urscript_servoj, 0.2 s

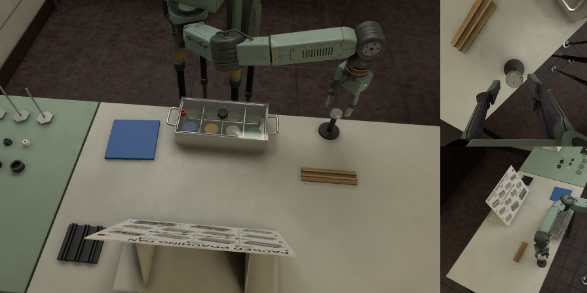R joints -41 115 -89 67 -67 101 140, 360 581 135, 0 0 -100, -51 -86 0, 52. Torso joints 609. Base. Camera 1162 516 933, -53 -22 -82, -39 92 0
servoj([-0.7101, 2.0068, -1.5477, 1.1661, -1.1723, 1.7558, 2.4519])
rq_move(145)
set_torso([0.609])
set_base([0.000, 0.000, 0.0000])

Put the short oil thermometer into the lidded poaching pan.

servoj([-0.6922, 1.9897, -1.5536, 1.2077, -1.1799, 1.7301, 2.4603])
